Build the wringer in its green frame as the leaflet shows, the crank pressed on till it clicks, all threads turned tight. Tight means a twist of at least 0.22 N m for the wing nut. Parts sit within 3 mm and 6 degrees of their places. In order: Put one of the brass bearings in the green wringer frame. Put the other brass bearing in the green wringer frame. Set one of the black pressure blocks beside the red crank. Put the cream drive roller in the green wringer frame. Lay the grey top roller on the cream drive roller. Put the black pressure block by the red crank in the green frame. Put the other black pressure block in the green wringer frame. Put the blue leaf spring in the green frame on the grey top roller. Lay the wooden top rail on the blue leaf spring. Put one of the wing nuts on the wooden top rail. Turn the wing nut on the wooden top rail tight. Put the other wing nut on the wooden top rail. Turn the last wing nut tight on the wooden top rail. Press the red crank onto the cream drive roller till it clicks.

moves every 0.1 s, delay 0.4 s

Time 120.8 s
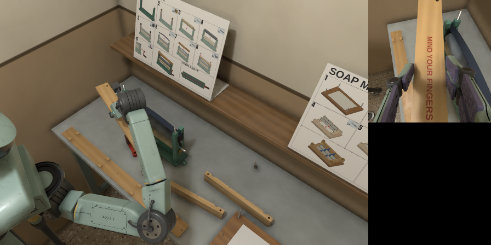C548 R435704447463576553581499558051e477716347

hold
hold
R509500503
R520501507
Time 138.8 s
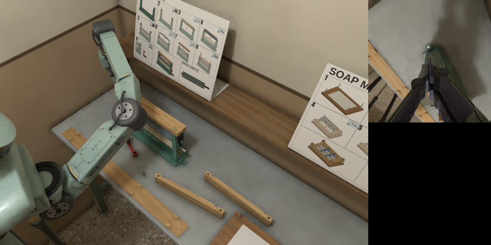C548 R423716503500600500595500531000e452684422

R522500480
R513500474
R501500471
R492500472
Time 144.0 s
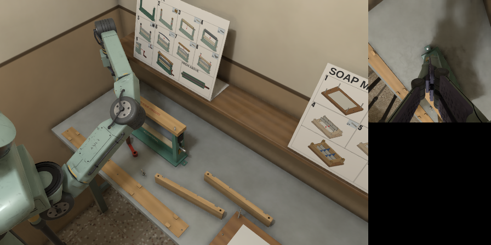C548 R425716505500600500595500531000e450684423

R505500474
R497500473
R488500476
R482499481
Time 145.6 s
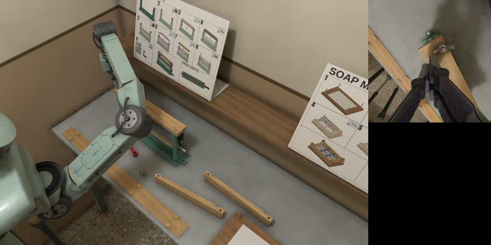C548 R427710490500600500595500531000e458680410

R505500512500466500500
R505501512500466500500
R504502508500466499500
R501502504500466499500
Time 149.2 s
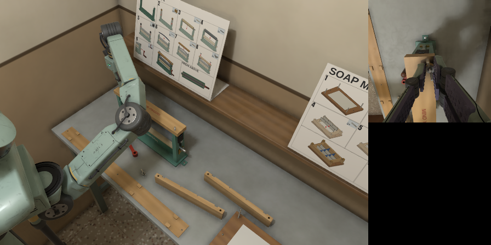C548 R431717498500600500576500564012e456684416

R501500501500554499500e500500500
R501500501500555499500e500500500
R501500500500553499500
R500500500500484500500e500500500
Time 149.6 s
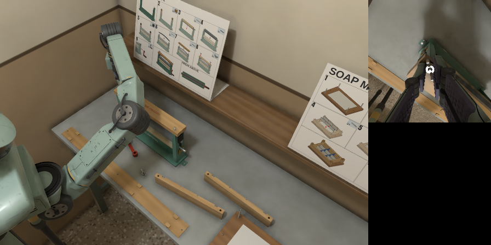C548 R430717498500600500600500491012e455680415

hold
hold
hold
hold
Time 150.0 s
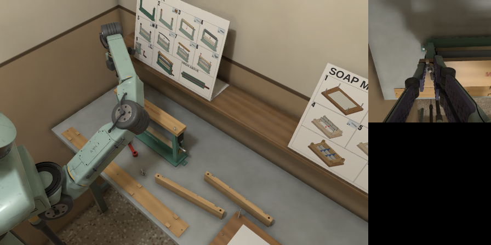C548 R430717499500600500572500431012e454680415

R500500500500499500532
hold
hold
hold
hold
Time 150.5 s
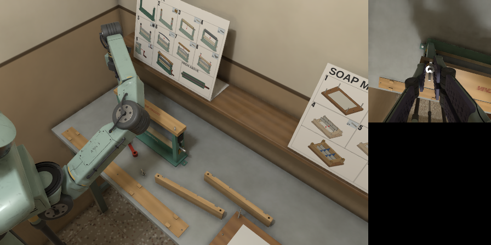C548 R430717498500600500590500457012e455680415

hold
hold
hold
hold
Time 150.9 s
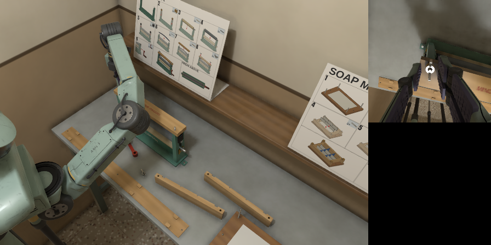C548 R430717498500600500590500457032e455680415

hold
R500493500500500500506
R500486498500499500500
R499484487501495500500
R497490473502491500500
R497498461502486501500
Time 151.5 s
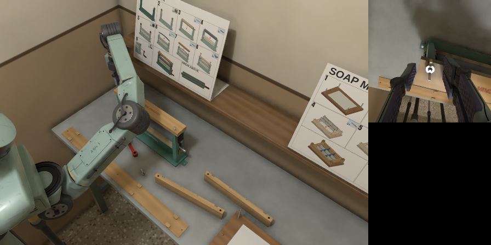C548 R430717498500600500590500457045e455680415

R498504454502484501500
R501509454502483501500
R503512458501483500500
R507514464501484500500
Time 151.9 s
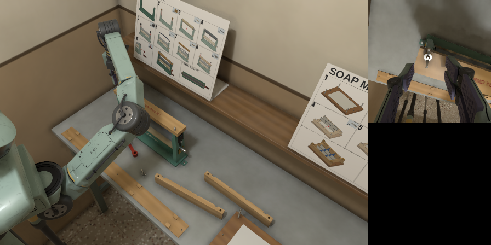C548 R430711493500600502593501464051e456678410

R510518466501483501500
R515522468501482501500
R518525470502482501500
R520527471502482501500
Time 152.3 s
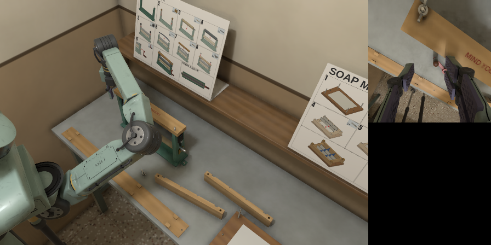C548 R430714474499600505599502487051e466681393

R520527473502482500500e509521463
R522529475502481500500e506519461
R522528475502481500500e503517461
R521527475502482500500e501517460
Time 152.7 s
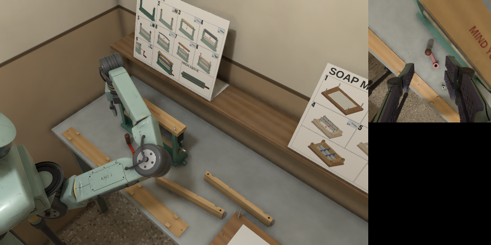C548 R436723461497600508599502513051e474691378

R520526475502483499500e500521464
R516521479501485500500e500522473
R512515486501489500500
R506508493
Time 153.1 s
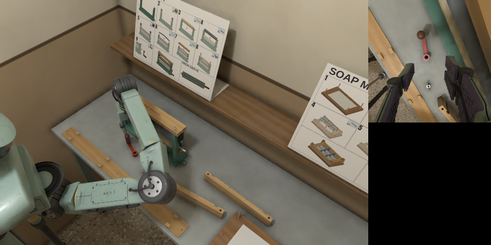C548 R445735449494599510592501540051e477701361

R502503497
hold
hold
B499499500
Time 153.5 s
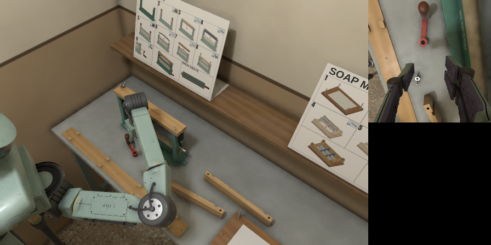C548 R452744441492599512581500558051e477709349

R500500500500499500500 B494495500
B485486500
R500499499500500500500 B475476500
B468470500
B465468500
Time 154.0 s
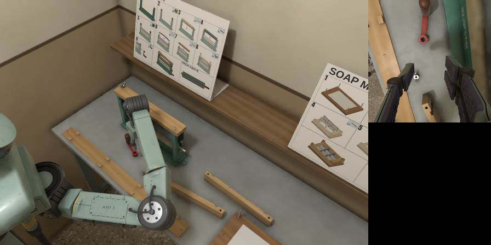C548 R452745440492599512580500559051e477710348

B467469500
B474475500
B484485500
hold
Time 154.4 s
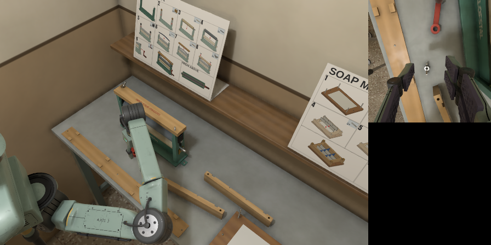C548 R449745428492599511580500560051e474710336

hold
hold
hold
hold
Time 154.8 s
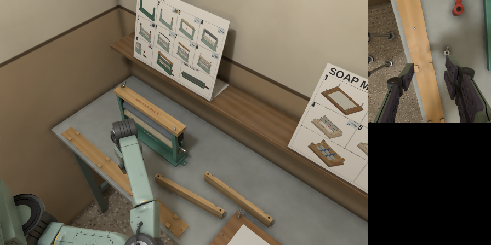C548 R445745412492599512580499560051e470710321

hold
R508510510
R516520520
R519524524
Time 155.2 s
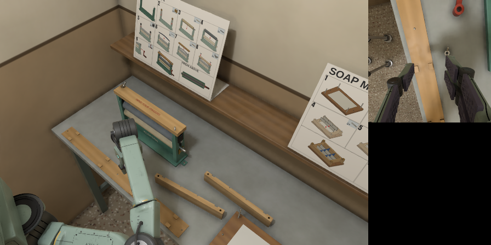C548 R445745413492599511580500560051e470710321

R517522521
R510513513
R504505505
hold
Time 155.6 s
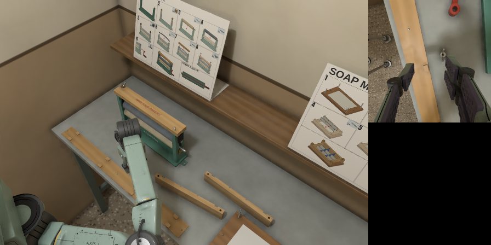C548 R448749417492599511580500560051e471712324

hold
R500507501497501498480
R499515501495501496500
R499521502493501494500
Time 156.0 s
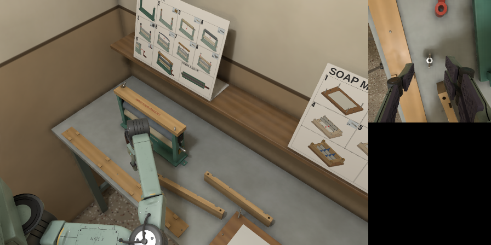C548 R453755422491599511580500560051e472715329

R499524502493501494500
R499524501495501496500
R499521500
R499516500
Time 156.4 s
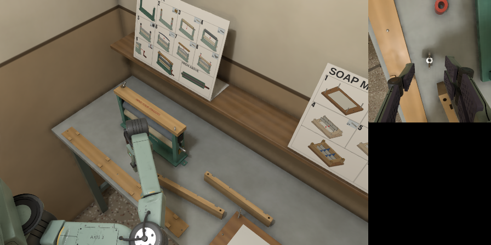C548 R453758423495600507581500559047e472714331

R500511500500500500500
R500506500
hold
hold
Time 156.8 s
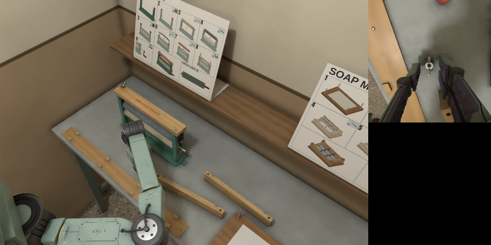C548 R453768423500600500581500558031e473715335

hold
hold
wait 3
R500500501500500500470
hold
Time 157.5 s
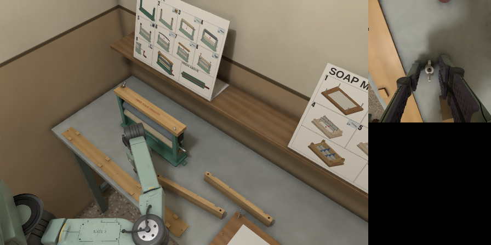C548 R452771423500600500581500558031e473716335

R500500500
hold
hold
hold
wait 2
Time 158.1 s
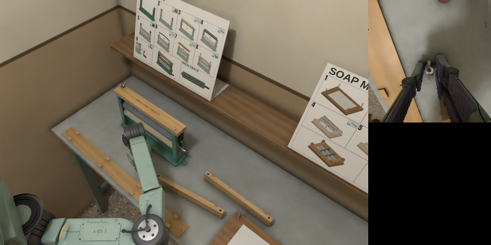C548 R452771423500600500581500558015e473716335

hold
hold
R500488500
R502476500500499500500
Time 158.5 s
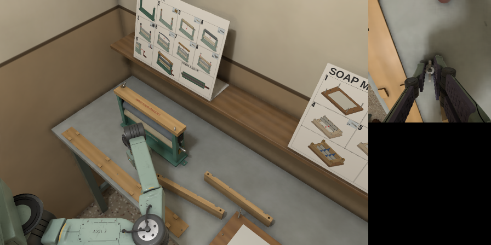C548 R452771423500600500581500558013e473716335

R509465501500494500500
R517459503500489501500
R523456505500486501500e496476503
R526456505500484500500e494469504
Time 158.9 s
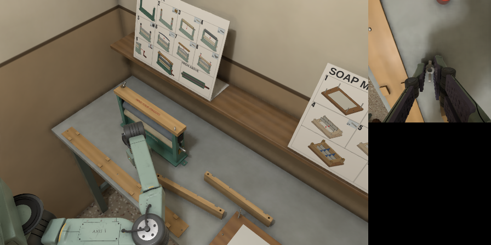C548 R453768423500600500581500558013e473715335

R526456505500483500500
R527455505500483500500
R527456505500484500500
R527455505500483499500e490470511
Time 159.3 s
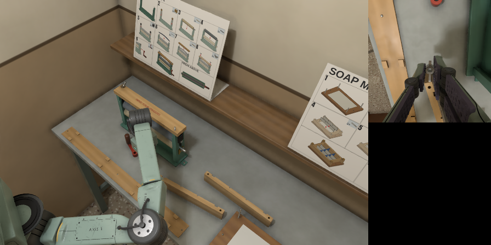C548 R460750425499600500571500571013e471707336

R525459506500484499500e489469513
R525460507500485499500
R525467508500486499500
R525474510500486499500
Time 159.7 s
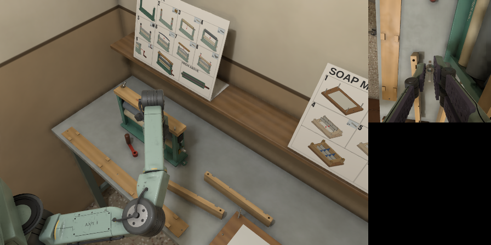C548 R472731427498600500551501586013e469698340

R525481514500487499500
R525487517500488499500
R521494515500491498500
R515499511500494498500
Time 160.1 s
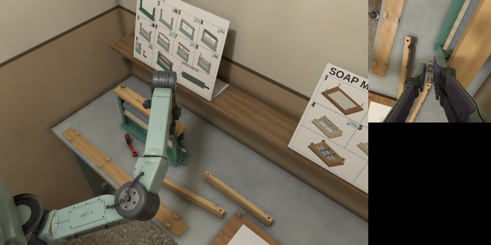C548 R483715430499600500531500595013e466688346

R508501506500497499500
hold
hold
hold
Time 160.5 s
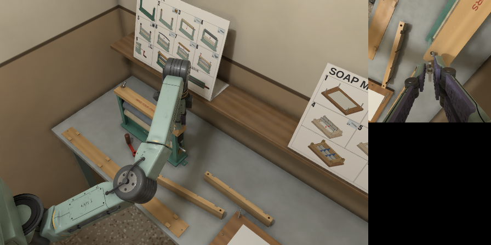C548 R492710436499600500515500599013e463686358

R493500501
R486500501
R484502501
R486503501500500500500
R492503501
